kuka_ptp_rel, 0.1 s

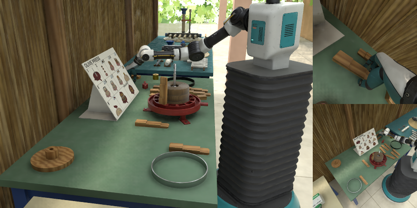R joints 27 45 58 33 -53 14, 494 -655 16, 0 0 -100, 84 -55 0, 26, tips 15 18 125, 15 75 125, 6 44 74, -10 40 66, -21 39 59. Torso joints 303. Base. Camera 1130 1038 560, -41 -84 -36, -90 44 0

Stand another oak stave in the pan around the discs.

GRIP(21.3)
SET_thumb({thumb_x 0.1, thumb_y 5.3, thumb_z 0.0})
SET_index({index_x 0.0, index_y -4.9, index_z 0.0})
